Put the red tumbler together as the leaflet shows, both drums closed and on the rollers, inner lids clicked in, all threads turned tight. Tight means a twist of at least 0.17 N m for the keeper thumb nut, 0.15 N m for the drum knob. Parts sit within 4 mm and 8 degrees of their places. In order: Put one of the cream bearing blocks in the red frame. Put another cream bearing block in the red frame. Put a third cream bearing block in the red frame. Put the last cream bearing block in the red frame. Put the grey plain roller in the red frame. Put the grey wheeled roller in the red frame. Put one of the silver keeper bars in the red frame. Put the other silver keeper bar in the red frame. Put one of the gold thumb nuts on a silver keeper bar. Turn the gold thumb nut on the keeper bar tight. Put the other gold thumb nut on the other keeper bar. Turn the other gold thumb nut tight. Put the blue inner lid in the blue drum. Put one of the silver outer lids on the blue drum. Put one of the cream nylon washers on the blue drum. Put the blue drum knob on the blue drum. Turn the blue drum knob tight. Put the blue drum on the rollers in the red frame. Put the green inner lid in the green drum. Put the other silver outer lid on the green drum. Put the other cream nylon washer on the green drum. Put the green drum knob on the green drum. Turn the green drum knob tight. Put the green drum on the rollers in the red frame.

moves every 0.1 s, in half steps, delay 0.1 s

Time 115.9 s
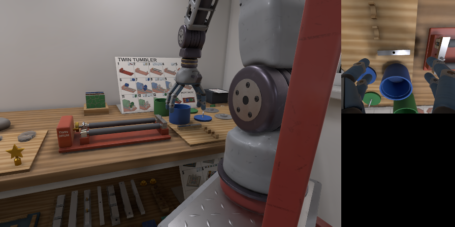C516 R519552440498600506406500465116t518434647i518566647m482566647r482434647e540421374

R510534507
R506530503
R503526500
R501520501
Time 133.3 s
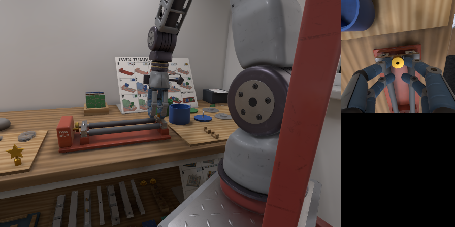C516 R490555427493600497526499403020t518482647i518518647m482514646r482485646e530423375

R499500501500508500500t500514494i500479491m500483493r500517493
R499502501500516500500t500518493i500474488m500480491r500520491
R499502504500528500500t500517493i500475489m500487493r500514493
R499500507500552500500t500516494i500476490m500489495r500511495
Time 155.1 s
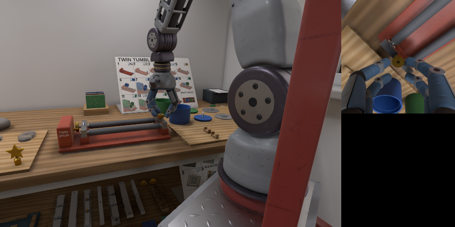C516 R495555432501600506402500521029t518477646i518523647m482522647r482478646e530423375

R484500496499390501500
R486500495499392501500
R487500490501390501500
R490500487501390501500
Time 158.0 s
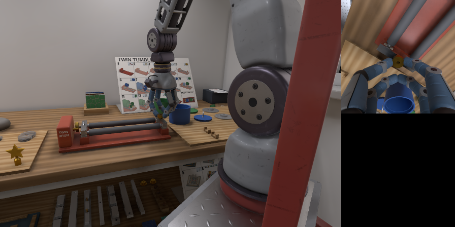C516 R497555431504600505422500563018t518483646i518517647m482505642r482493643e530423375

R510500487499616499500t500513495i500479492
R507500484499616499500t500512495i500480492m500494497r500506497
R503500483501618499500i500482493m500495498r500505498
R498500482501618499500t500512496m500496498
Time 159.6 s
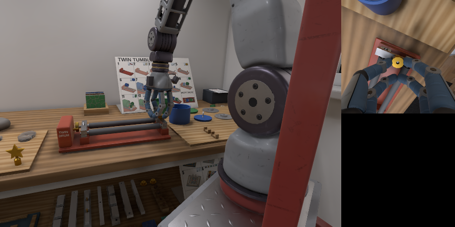C516 R491556425495600495567500426019t518482647i518517647m482506643r482492644e530423375

Rr500499500
Rt500510496i500487495m500498499r500502499
Ri500485494m500495498r500505498
Rt500505498i500493498m500498499r500502499
R500500500500498500500t500499500i500501500m500501500r500499500
R501500499500488500500m500502500
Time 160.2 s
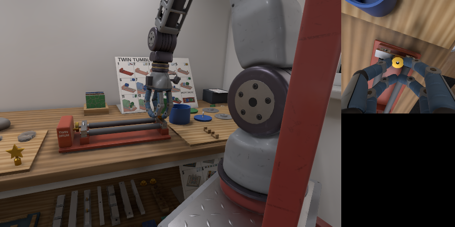C516 R491556425494600496564500423019t518482647i518517647m482506643r482492643e530423375

R503500497500474500500t500499500i500501500m500502500r500498500
R504500496500454500500t500499500i500501500m500502500r500498500
R508500494500432500500t500498500i500502500m500503501r500497501
R511500494500414500500t500496500i500505500m500505501r500495501
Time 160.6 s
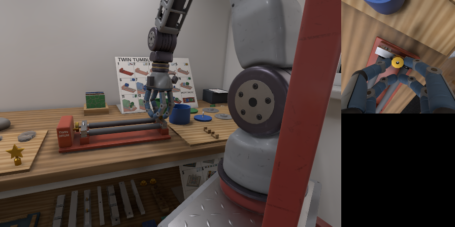C516 R492556424495600495578500437023t518480647i518519647m482508643r482490643e530423375

R514500497500400500500t500497500
R514500500500394500500m500505501r500496501
R516500501500392500500t500501500i500501500m500508502r500494502
R514500503500390500500t500501500i500500499m500508502r500494502
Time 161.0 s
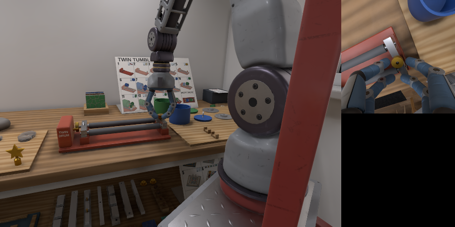C516 R495556424500600493600500504030t518477647i518523647m482513644r482486644e530423375

R513500507500390500500m500507502r500494502
R511500511499392499500
R510500513499392499500m500503501
R507500513499392501500r500498500
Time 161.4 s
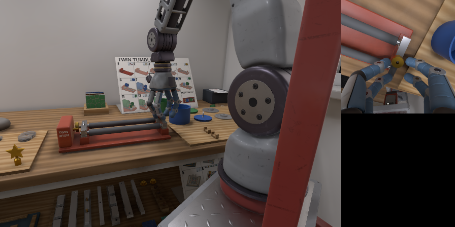C516 R498556425506600496565500576029t518478647i518523646m482521646r482479646e529423375

R503500514499392501500
R502500516500392500500r500499500
R499500516500392500500
R495500514500392500500
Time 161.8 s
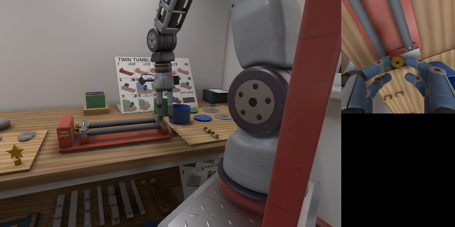C516 R499556428507600501490500599029t518478647i518523646m482522646r482478646e529423375

R492502514500392500500
R489500511499390501500
R486500509499390501500
R486500506500392500500
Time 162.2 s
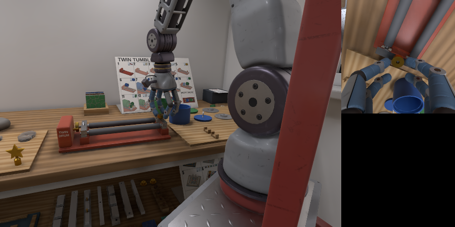C516 R497556431504600505421500561029t518478647i518523646m482522646r482478646e529423375

R486500503500392500500
R484500499499392501500
R486500497499392501500
R487500496501406501500
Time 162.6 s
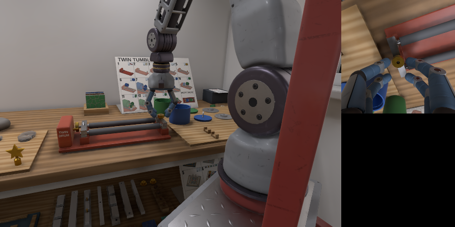C516 R494556432499600506401500484029t518478647i518523646m482522646r482478646e529423375

R490500496501426501500
R496500496500454500500
hold
R500500500500496500500
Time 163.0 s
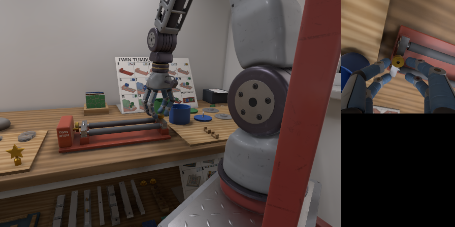C516 R492556431495600505424500434029t518478647i518523646m482522646r482478646e529423375

hold
hold
R499500499500502500500t500501500m500499500
R500500497t500505500i500496500m500496500r500503500
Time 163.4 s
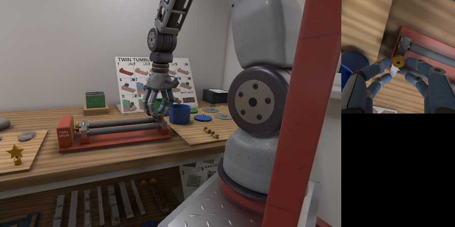C516 R491556431495600505426500433029t518478647i518523646m482522646r482478646e529423375

R501500499500502500500t500505500m500495500r500504500
R500500500500504500500t500505500i500496500m500495500r500504500
R501500501500510500500t500501500i500496500m500495500r500504500
R501500501500520500500i500496500r500504500
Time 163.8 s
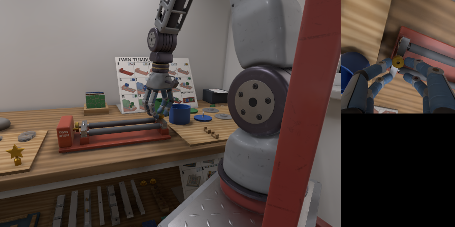C516 R492556431495600505424500435022t518482647i518520646m482518647r482481646e529423375

R506500503500546500500t500502499i500499500m500499500r500500501
R509500506500572500500t500511496i500488495m500489495r500511496
R513500504500594500500t500520492i500477490m500478489r500522490
R514500503500606500500t500524488i500469484m500472484r500529484
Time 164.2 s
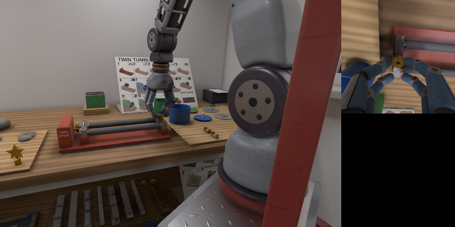C516 R493556432497600507407500463020t518482647i518518646m482513646r482485646e530423375

R516500498500612500500m500480489r500520489
R516500496499614499500t501523489r500518490
R514498494499614499500t501522490i500470485m500483491r500517491
R511498491501612499500r500518491
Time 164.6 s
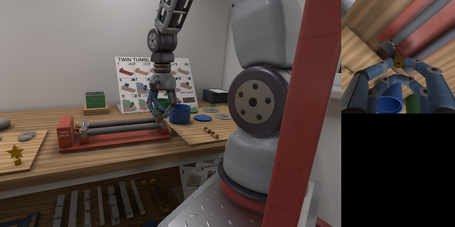C516 R496556432503600506409500542017t518484646i518517646m482504641r482494642e529423375

R510498487501612499500
R507500484500614500500t500521490i500471486m500484491r500517491
R504500484500614500500t500520491i500472487m500485492r500516492
R501498484500612500500i500473488m500486493r500515493
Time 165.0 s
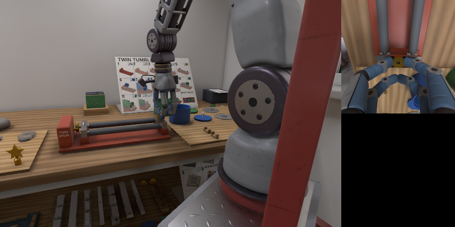C516 R499556429507600502471500596017t519484646i518517646m482504642r482494643e529423375

R497500486500612500500t499519492i500474488r500514493
R494500486500614500500m500487493
R491498486500614500500t500518492i500475489m500487494r500513493
R490500490500610500500t500518493i500476490m500488495r500512494
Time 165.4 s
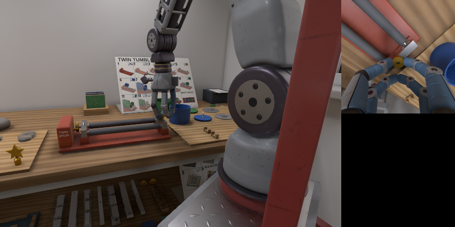C516 R498556425506600496553500585018t518484646i518517646m482504642r482494643e529423375

R490500493500592500500t500517493i500477490m500489495r500511494
R493500496500568500500t500517493i500478491m500490495r500510495
R497500497500538500500t501516494i500480492m500491496r500509496
Rt501515494i500481492m500493496r500507496
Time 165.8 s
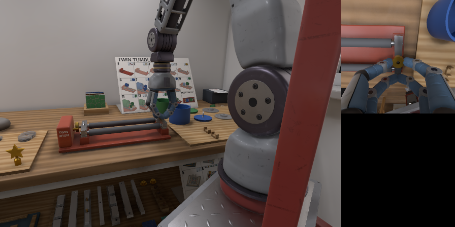C516 R496556424502600494594500533018t518483647i518517646m482504643r482493643e529423375

Rt501514494i500482493m500493497r500507497
Ri500483493m500494497r500506497
R500500500499506499500t500513495i500484494m500495498
R496500499499530499500
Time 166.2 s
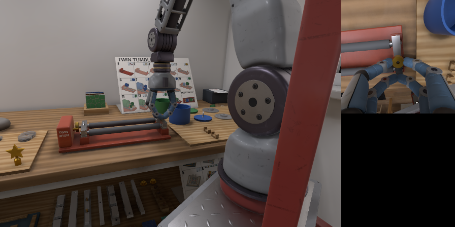C516 R495556424501600493596501528018t518483647i518517646m482504643r482493643e529423375

R491500497501556499500
R493500499501560499500
R494500500500550500500
R496500499500530500500
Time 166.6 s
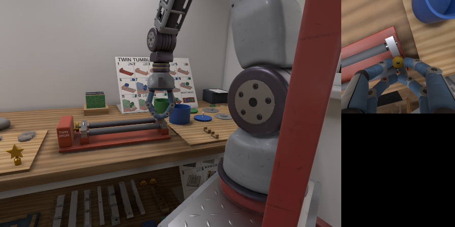C516 R494556424500600493600500496019t517483647i518517646m482505643r482493643e529423375

hold
Rr500506498
R501500499
R501500499500504500500
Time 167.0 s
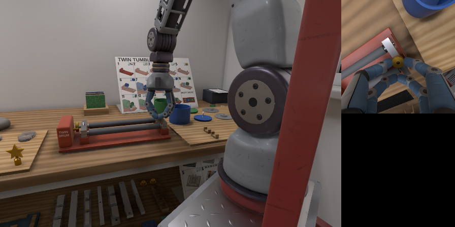C516 R493556424499600493598500483019t517483647i518518646m482505643r482492643e529423375

R497500500500522500500m500495498r500505497
R494500500500542500500
R494500503500546500500
R496500504500538500500i499485494m500496498r500505498
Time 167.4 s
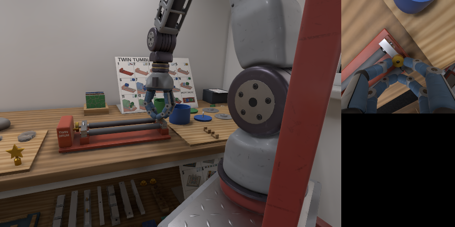C516 R492556423497600494593500463019t517483647i518517646m482505643r482492643e529423375

R499500504500522500500
R500500500
hold
hold
hold
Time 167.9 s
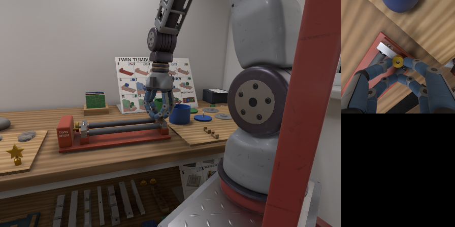C516 R492556424496600494587500451018t517483647i518517646m482505643r482492643e529423375

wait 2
R500500500500504500500i499485495
R499500501500518500500i499485495
R497500503500532500500i499485495
R496500504500538500500t501512495i498486494
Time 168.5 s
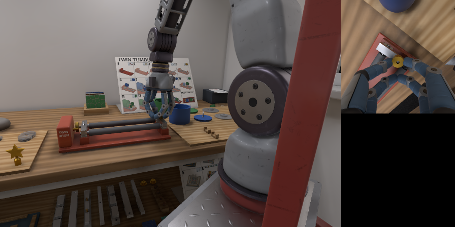C516 R492556424496600494582500443018t517483647i518517646m482505643r482492643e529423375

R496500504500538500500i498486494r500504498
R497500503500530500500t501512496i498486495
R499500501500518500500i498485495r500505498
R499500501500510500500t501514495i498483494m500494497r500507497
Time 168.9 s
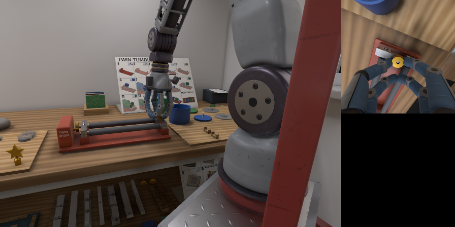C516 R491556425494600495567500426018t517483647i518517646m482505643r482492643e529423375

Rt501513495i498484494m500495498
Ri498485494m500496498r500505498
Rt502511496i498486495m500497499r500503499
Rt501508497i498490496m500498499r500502499
Rt500503499i499496499m500499500r500501500
Rt499500500i500499500m500500499r500500499
Rt500499500i500501500m500501500r500500499
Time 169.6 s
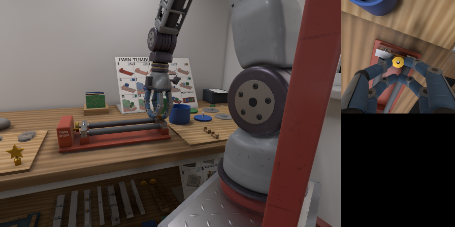C516 R491556425494600495565500424020t517483647i518519646m482505643r482492644e529423375

Rr500499500
Rt501499500i500501500m500501500r500499500
Rt500497499i500502499m500503500r500497500
Rt500494499i500506499m500510501r500492501
Rt501496499i500505500m500513503r500490502
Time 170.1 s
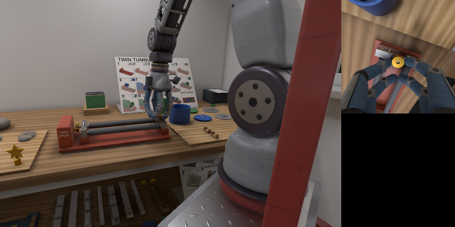C516 R491556425494600495565500424024t517480647i518520647m482507643r482490643e529423375

Ri500503501m500512503r500491503
Rt501501500i500500501m500508502r500494502
Ri500498500r500496501
hold
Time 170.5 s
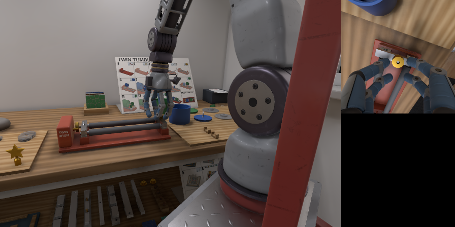C516 R491556425494600495565500424032t518477646i518525647m482520646r482480646e529423375

Ri500498500
Rm500501501
R501500499500498500500
R501500499500496500500
R501500499500488500500
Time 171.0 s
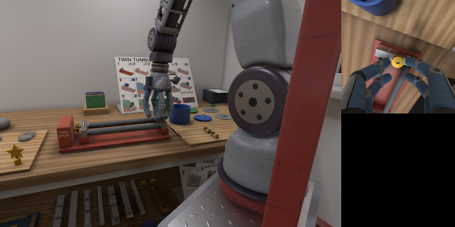C516 R491556425494600495565500424029t518478647i518523647m482522647r482478646e529423375

R503500497500466500500
R507500496500442500500
R511500494500422500500
R511500494500412500500
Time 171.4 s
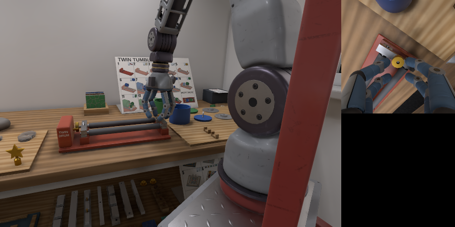C516 R492556424496600494586500449029t518478647i518522647m482522647r482478646e529423375

R513500496500408500500
R514500500500408500500
R514500503500408500500
R513500504500410500500
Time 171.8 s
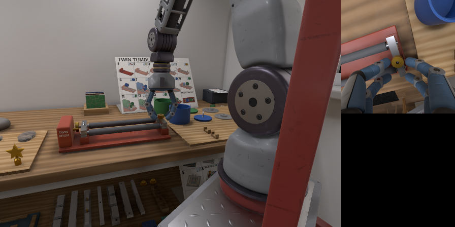C516 R495556424501600493599500515029t518478647i518522647m482522647r482478646e529423375

R510500504500424500500
R507500504500444500500
R503500503500468500500
hold
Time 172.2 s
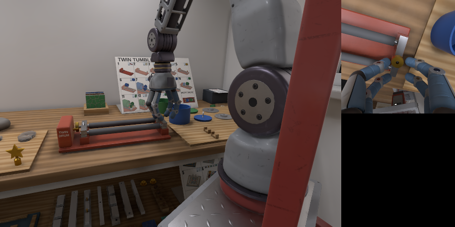C516 R497556424504600495579500561029t518478647i518522647m482522647r482478646e529423375

hold
Rt500502500i500498500m500498500r500501500
R499500499500502500500t500505500i500495500m500494500r500504500
Ri500495500
R500500500t500505500i500495500m500494500r500504500
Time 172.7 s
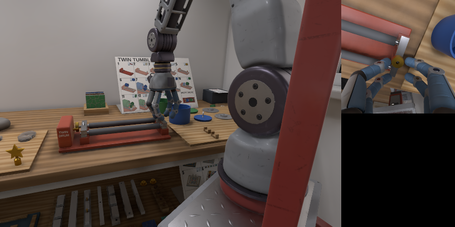C516 R497556424504600495578500562025t518480647i518521647m482521647r482479646e529423375

R500500500500502500500t500499500i500499500r500504501
Rt500499500r500504501
R500500500500504500500t500509497i500487496m500489496r500509497
R500500500500508500500t500524489i500467483m500470483r500528484
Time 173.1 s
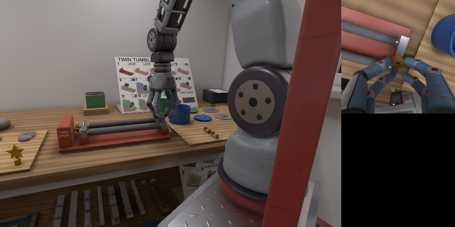C516 R497556424504600495579500562024t518480647i518520647m482515647r482483647e529423375

R499500499500516500500t500532482i500457472m500461473r500537474
R497500497500526500500t500530484i500459475m500472481r500528482
R496500496500532500500t500531483i500458474m500472481r500528482
R497498494499532499500t500529485i500459475m500473482r500527483
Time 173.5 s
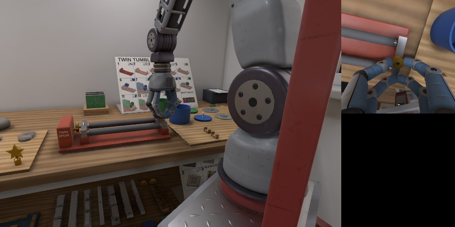C516 R496556424503600494586500552017t519484646i518517646m482503641r482494642e529423375

R499498496499520499500t500527486i500461477m500474484r500526484
R501500496t500524488i500464479m500476485r500524486
Rt500512495i500478488m500480489r500522489
Rt500506498i500486493m500488494r500514494
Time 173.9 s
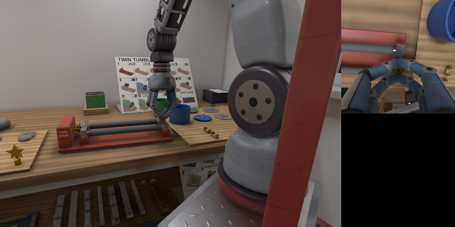C516 R496556424503600493592500539000t519495641i518505642m482503642r482493642e529423375

Rt500500501i500495499m500497499r500505499
Rt500497502i500500501m500502501r500501501
Rt500494502i500504501m500505502r500497501
Rt500489502i500511502m500512503r500490502
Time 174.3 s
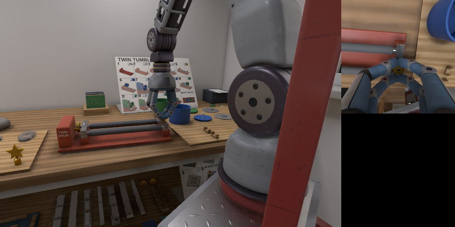C516 R496556424503600493592500539000t519493644i518506644m482505643r482492644e529423375

R500500500500498500500t500486502i500516502m500516502r500486502
R500498500i500515502m500514502r500487502
R500496500500496500500
R500498500500492500500i500504501
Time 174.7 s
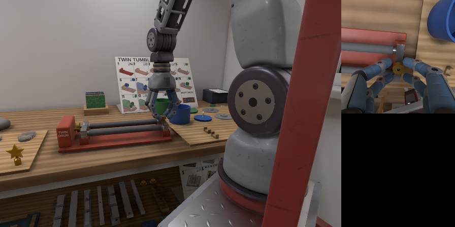C516 R496556424503600493592500539025t519479646i518520646m482520646r482480646e529423375

R500500500500484500500
R500500500500474500500
R501500499500454500500i500499500
R506500497500434500500
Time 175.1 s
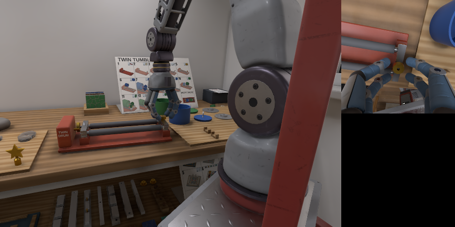C516 R496555424504600494586500550030t519477646i518524647m482523646r482477646e529423375

R511500497499416501500
R513500498499406501500
R514500503500402500500
R514500505500400500500
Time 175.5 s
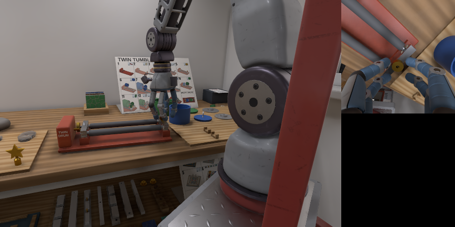C516 R498555423506600497544500590030t519477646i518523647m482523646r482477646e530422374

R510500510500400500500
R504500513500404500500
R500502511500418500500
R497504509499440501500
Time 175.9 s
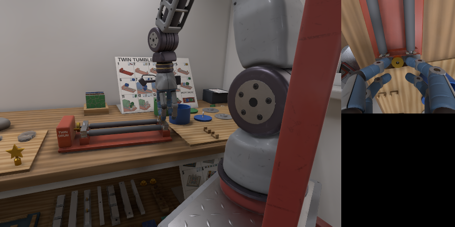C516 R500555425507600502471500596030t519477646i518523647m482523646r482477646e531422372

R499502504499468501500
R499500501500488500500
hold
hold
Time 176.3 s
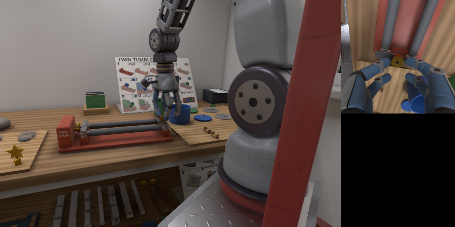C516 R500556427506600504445500584030t519477646i518523647m482523646r482477646e531422373

Rt500501500i500498500m500499500r500501500
R501500499500502500500t500505500i500495500m500495500r500505500
Ri500495500
R500500500t500505500i500495500m500495500r500505500
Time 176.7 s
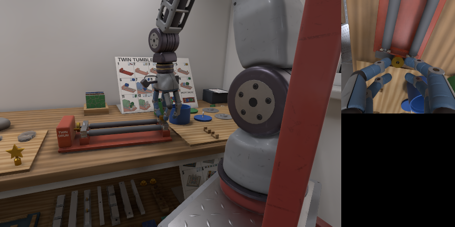C516 R500556426506600504445500584024t519480646i518520647m482521647r482479646e531422373

Rt500499500i500499500m500495500r500505500
R500500500500502500500t500507497i500490496m500492497r500508497
Rt500520491i500471486m500474487r500526487
R500502500500502500500t500532483i500457473m500462475r500538475
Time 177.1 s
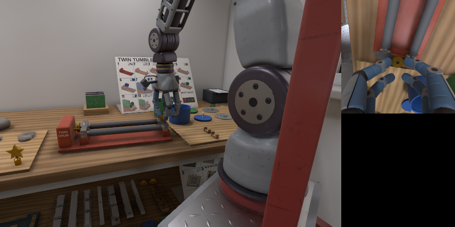C516 R500556426506600504446500584021t519481646i518518646m482513645r482487645e531422373

R499500499500508500500t500534480i500454469m500465475r500535475
R501500499500512500500t500532482i500457472m500471480r500529480
R503500500500514500500i500457472r500529481
R504498499500514500500m500470480r500529480
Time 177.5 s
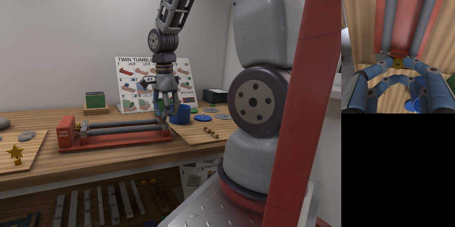C516 R499556426506600503451500587016t519484645i518516646m482505641r482495641e530422373

Rm500471480
R504500501t499530484i500458473m500472481r500528481
Rt499529485i500459474m500473482r500527482
Rt499528485i500460475r500527483
Rt500522490i500468483m500479488r500520488
Rt500508497i500488496m500492497r500508497
Rt500499500i500499500m500499500r500501500
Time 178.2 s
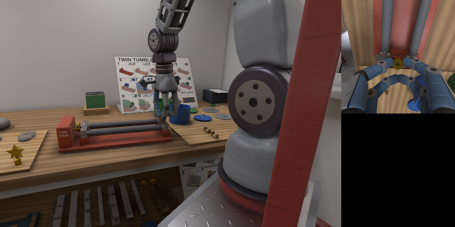C516 R499556426506600503455500590016t519484645i518516646m482505642r482495641e531422373

Ri500501500m500500499r500500499
R504500501m500500499r500500499
Rt500500499i500500499m500500499r500500499
Rt500498500i500501500m500502500r500498500
